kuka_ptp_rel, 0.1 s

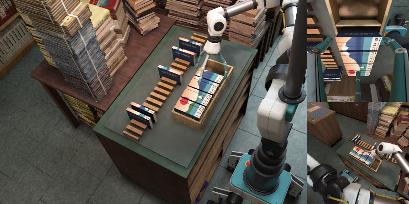R joints 117 73 -118 116 -72 67 67, 434 -204 142, 0 36 -93, -86 47 18, 173, tips 0 -97 199, 83 48 199, -74 43 202. Torso joints 274. Base. Camera -18 717 1397, 40 -42 -81, -84 -52 -15

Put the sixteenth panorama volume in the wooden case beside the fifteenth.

PTP_REL {A1 -0.42, A2 -2.86, A3 0.66, A4 -1.20, A5 0.60, A6 -0.70, A7 1.38}
GRIP(174.9)
SET_thumb({thumb_x 0.0, thumb_y -2.0, thumb_z -1.7})
SET_index({index_x 2.8, index_y 1.6, index_z -1.6})
SET_middle({middle_x -4.7, middle_y 2.3, middle_z -2.7})
